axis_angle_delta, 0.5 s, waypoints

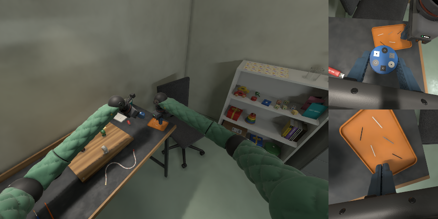R 870 -103 46, 2 2 -100, 57 -82 0, 1. L 861 34 148, 35 -54 -77, -84 -54 0, 49. Camera 152 -13 745, 77 -13 -62, -16 -99 0

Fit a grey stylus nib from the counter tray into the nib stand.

right position: 0.1 0.2 7.0; rotation: 0.81 -0.40 0.44 34.7; gripper: 0.3
left position: 0.0 0.0 0.1; gripper: 3.9
